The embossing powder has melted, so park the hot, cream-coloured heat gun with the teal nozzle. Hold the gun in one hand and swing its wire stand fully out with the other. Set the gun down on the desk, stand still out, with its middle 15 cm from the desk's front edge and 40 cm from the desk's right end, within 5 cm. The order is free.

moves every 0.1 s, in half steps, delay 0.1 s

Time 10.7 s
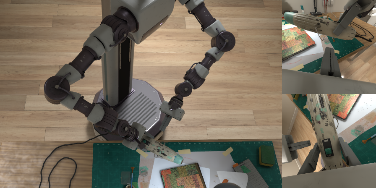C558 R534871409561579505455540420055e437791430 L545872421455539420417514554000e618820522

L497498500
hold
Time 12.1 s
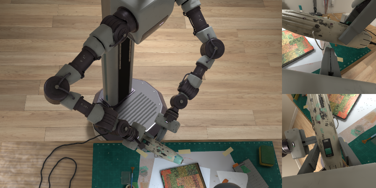C558 R534871409562579505455540420055e437791430 L541877408454537419417513554000e606823514

L531492484
L531492484
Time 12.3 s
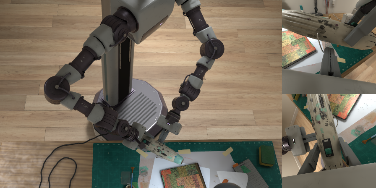C558 R534871409562579504455540420055e437791430 L544876406454537419417513554000e606822513

L528492484
L524492486
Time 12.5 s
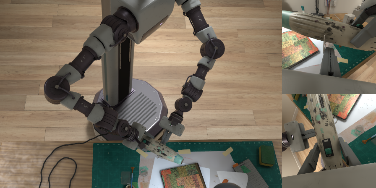C558 R534871409562579505455540420055e437791430 L547876404454537419417513553000e606822513

L519494489
L514496496
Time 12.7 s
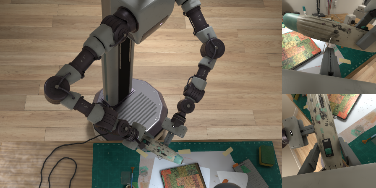C558 R534871409561579505455540420055e437791430 L549875402454537419417513553000e606821512

L510496497
hold
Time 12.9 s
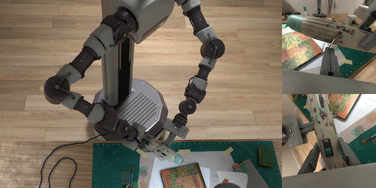C558 R534871409562579504455540420055e437791430 L550875401454537419417513554000e606821512

L504498501
hold
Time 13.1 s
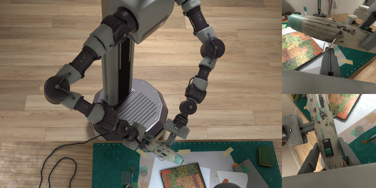C558 R535871409562578504455540420055e437791430 L551875401454537419417513554000e606821512

hold
L501496508
L500494516
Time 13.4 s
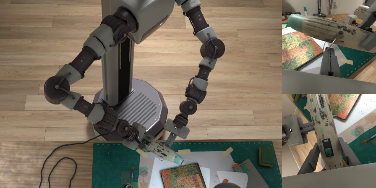C558 R535871409562578504455540420055e437791430 L551875401454537419417514553000e606821512

R495498503 L500490533
R489498501499502502500 L503484551499498502540
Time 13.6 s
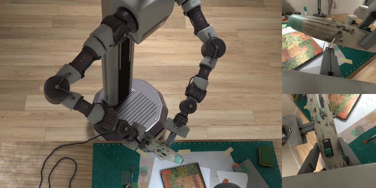C558 R534871409562579505455540420055e437791430 L551875404455537419416514553000e608820514

R474500497498508503500 L508476573499500502540
R455504495495516506500 L515470588500500500540
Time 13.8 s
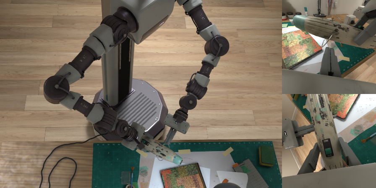C558 R532871408561579503453539421055e436788430 L552873410455537419416513553006e614820519

R428508491494522508500 L516468589498500499540
R406512487490528510500 L515470581498500499540
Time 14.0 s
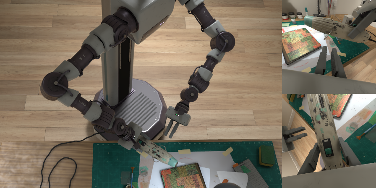C558 R525873407558581496445536424055e434780431 L554869420455537418416514552023e622818525

R396514484490530510500 L512478558499502502540
R392516481490532513500 L507486536499502502540
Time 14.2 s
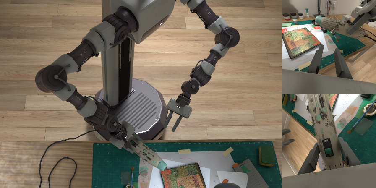C558 R514874406554583487436531430055e434770432 L555867427455537418416514552041e626817530

R391516480490532513500 L502494517500502500540
R390516482490534513500 L501496506500500500540
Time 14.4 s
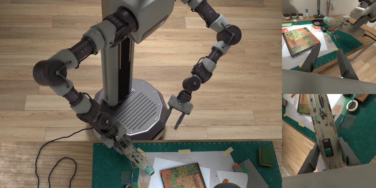C558 R503876403548585478427525437055e434764433 L555866428455537419416514553059e627817531

R390516484490532513500 L500498503500500500540
R389516486490532513500 L500498503500500500536
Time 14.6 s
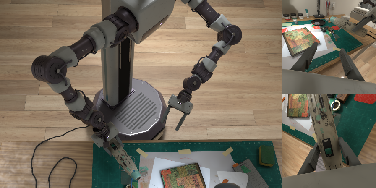C558 R491879401541586470419520445055e434761434 L555866428455537419416514553077e627817531

R389514486490532513500 L500498503
R389514486490534513500
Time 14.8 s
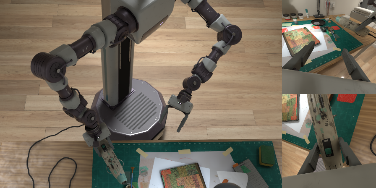C558 R480880399533586463412514455055e433759434 L556866428455537419416514553095e627817531

R393518487490532513500
R405522488490528513500
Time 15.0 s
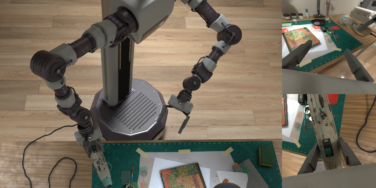C558 R468882398525586456407509466055e433759435 L555866428455537419416514553104e627817531

R425534492493520509500
R448544495495514506500
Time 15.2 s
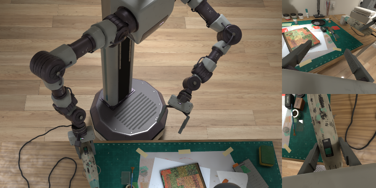C558 R460886396518586452404505473055e432762435 L555866428455537419416514553104e627817531

R473552499498508503500
R490550503
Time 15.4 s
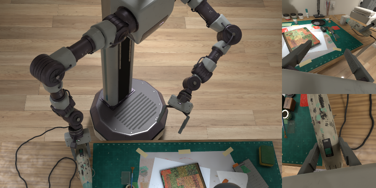C558 R456892396515586451403503476055e432768434 L555866428455537419416514553104e627817531

R499536504
R502524504
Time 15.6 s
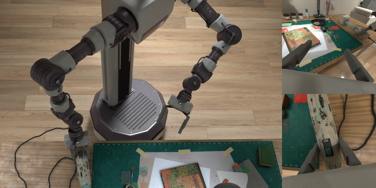C558 R456897396515586451403503476055e431773434 L555866428455537419416514553104e627817531

R500512503
R500504503
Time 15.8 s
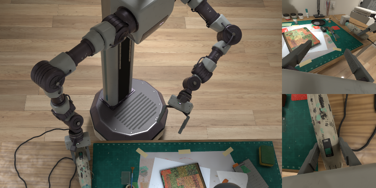C558 R456898396515585450403503476055e431775434 L555866428455537419416514553104e627817531

R499502504500500500500
hold
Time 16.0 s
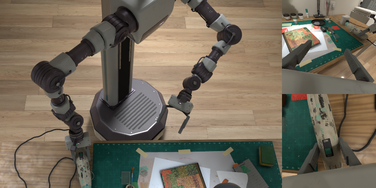C558 R456898396515585450403503476055e431775434 L556866428455537419416514553104e627817531

hold
hold
R500496503500500500500
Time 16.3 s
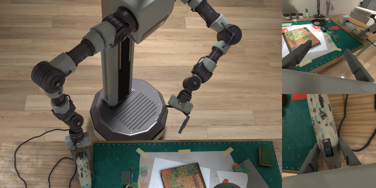C558 R456899396515585450403503476055e431775434 L555866428455537419416514553104e627817531

hold
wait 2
R499498502500500500522
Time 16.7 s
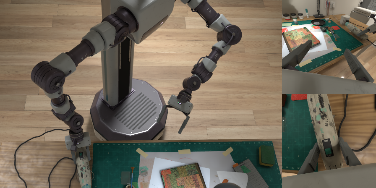C558 R456899396515585450403503476055e431775434 L555866428455537419416514553104e627817531

hold
hold
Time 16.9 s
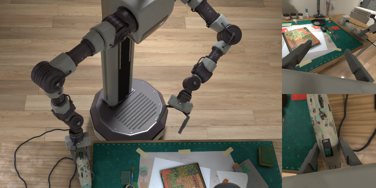C558 R456899396515585450403503476064e431775434 L555866428455537419416514553104e627817531

R500498503
hold
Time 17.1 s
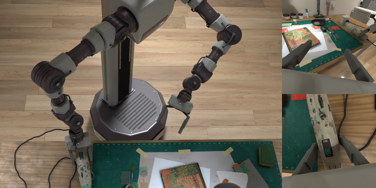C558 R456899396515585450403503476077e431775434 L555866428455537419416514553104e627817531

hold
R499496504500500500511
R499494507
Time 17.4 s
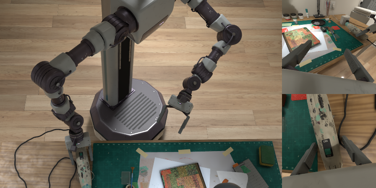C558 R456898396515585450403503476077e431775434 L555866428455537419416514553104e627817531

R497486510
R496474518
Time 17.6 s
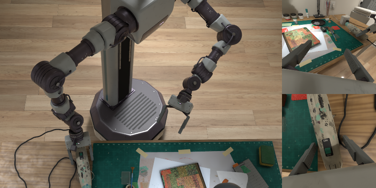C558 R456898397515585450403503476088e431774434 L555866428455537419416514553104e627817531

R494460523500500500516
R492446529
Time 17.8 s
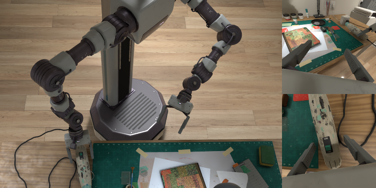C558 R455894399515585450403503476093e431770434 L555866428455537419416514553104e627817531

R490434528
R494424523
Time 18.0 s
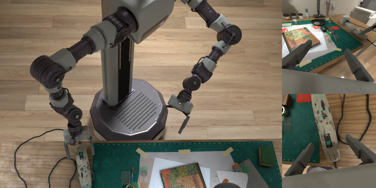C558 R454887402514585450403503476104e432764434 L555866428455537419416514553104e627817531

R498418516
R498422509
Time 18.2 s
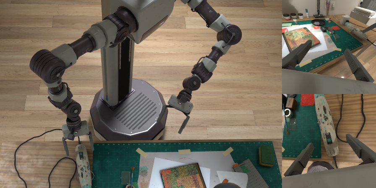C558 R454879403514585450403503476104e434755436 L555866428455537419416514553104e627817531

R499436504
R500456503
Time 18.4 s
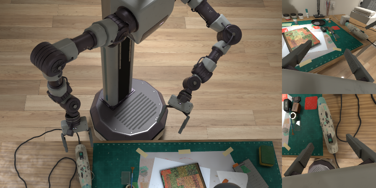C558 R454872403514585450403503476104e436748437 L556866428455537419416514553104e627817531

R500474503
R499488502
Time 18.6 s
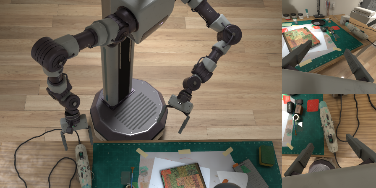C558 R454869404515585450403503476104e437745438 L556866428455537419416514553104e627817531

hold
hold
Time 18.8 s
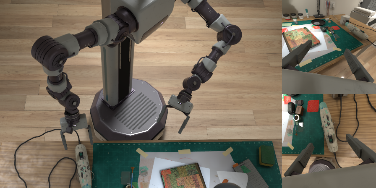C558 R454869403515585450403503476104e437744438 L555866428455537419416514553104e627817531

hold
hold
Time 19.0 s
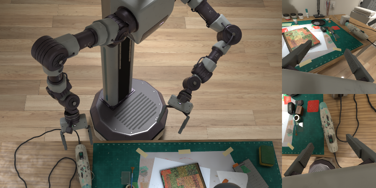C558 R454869403515585450403503476104e437744438 L555866428455537419416514553104e627817531

hold
hold
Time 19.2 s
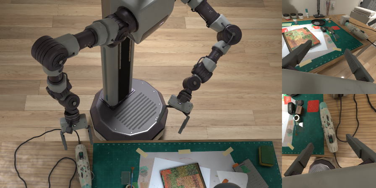C558 R454869403515585450403503476104e437745438 L555866428455537419416514553104e627817531

hold
hold
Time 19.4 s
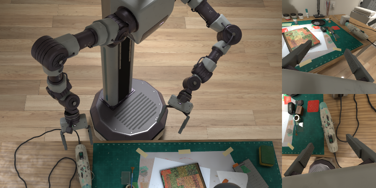C558 R454869403515585450403503476104e437745438 L555866428455537419416514553104e627817531

done
